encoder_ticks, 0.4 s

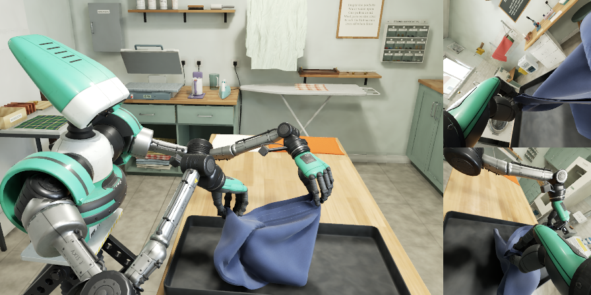R joints 63 42 -45 123 70 -80 14, 431 -37 351, 6 7 -100, 60 80 9, 2, tips 15 33 124, 21 49 125, 1 52 127, -13 48 122, -28 49 109. L joints 71 12 -29 58 69 -71 -51, 682 49 351, 30 -19 -93, -32 90 -29, 0, tips 17 -45 122, 21 -58 127, 4 -53 126, -13 -47 122, -28 -49 109. Torso joints 286. Base. Camera 484 -904 879, -8 93 -37, 100 8 0
2770,2522,1536,3449,2841,1136,2212,2,15,33,124,21,49,125,1,52,127,-13,48,122,-28,49,109,2860,2190,1715,2711,2831,1236,1466,0,17,-45,122,21,-58,127,4,-53,126,-13,-47,122,-28,-49,109,286,0,0,2048

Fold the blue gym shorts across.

2853,2487,1550,3488,2852,1081,2329,0,19,68,108,19,30,116,5,39,120,-13,47,121,-28,50,110,2894,2188,1735,2740,2835,1213,1537,0,19,-69,110,19,-34,117,5,-44,121,-13,-47,122,-28,-49,109,285,0,0,2048
